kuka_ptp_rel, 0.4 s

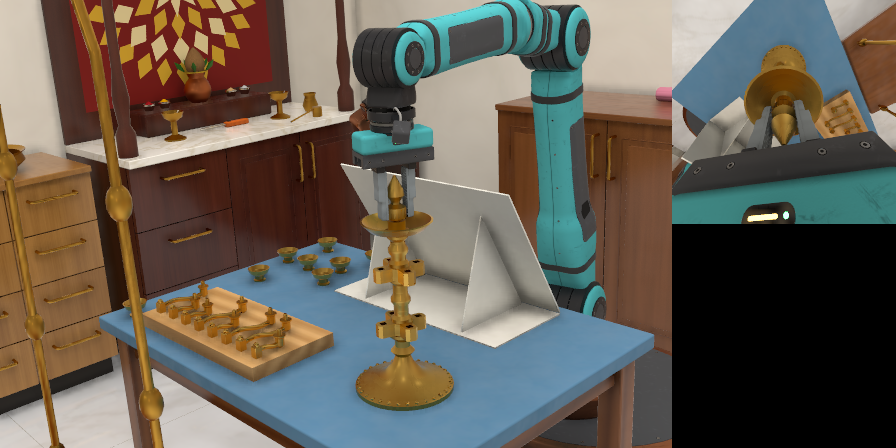R joints -34 3 89 0 88 123, 582 357 293, 0 0 -100, 100 2 0, 29. Base. Camera 1002 1486 642, -27 -92 -29, -95 30 -7

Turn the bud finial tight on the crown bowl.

PTP_REL {A1 -0.15, A2 -0.01, A3 0.04, A4 -0.37, A5 0.05, A6 23.87}
GRIP(39.2)
